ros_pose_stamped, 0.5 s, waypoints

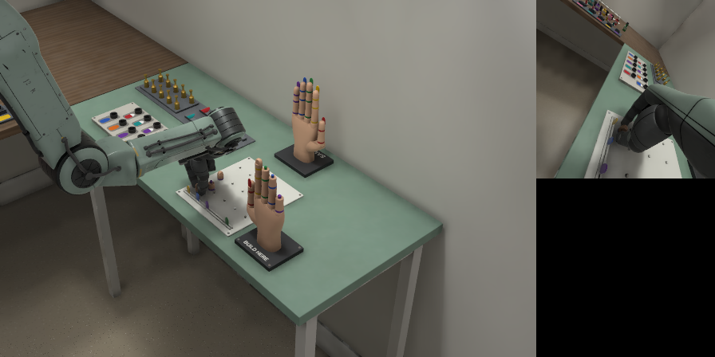R 473 237 20, 0 0 -100, -8 100 0, 3, tips 20 41 149, 21 73 150, 8 52 89, -13 48 79. Base. Camera 74 -1067 1066, 32 73 -60, 91 -41 0
pose: {position: {x: 0.4735, y: 0.2366, z: 0.0197}, orientation: {x: -0.041, y: 0.999, z: -0.001, w: 0.001}}
gripper: {position: 0.0031}
thumb: {thumb_x: 0.0195, thumb_y: 0.0406, thumb_z: 0.1489}
index: {index_x: 0.0214, index_y: 0.0733, index_z: 0.1503}
middle: {middle_x: 0.0078, middle_y: 0.0522, middle_z: 0.0893}
ring: {ring_x: -0.0135, ring_y: 0.0484, ring_z: 0.0792}
base: {forward: 0.0000, left: 0.0000, turn_left: 0.000}

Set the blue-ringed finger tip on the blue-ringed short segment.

pose: {position: {x: 0.4740, y: 0.2352, z: 0.0283}, orientation: {x: -0.037, y: 0.999, z: -0.001, w: 0.001}}
gripper: {position: 0.0000}
thumb: {thumb_x: 0.0204, thumb_y: 0.0502, thumb_z: 0.1465}
index: {index_x: 0.0220, index_y: 0.0652, index_z: 0.1471}
middle: {middle_x: 0.0079, middle_y: 0.0524, middle_z: 0.0821}
ring: {ring_x: -0.0135, ring_y: 0.0484, ring_z: 0.0736}
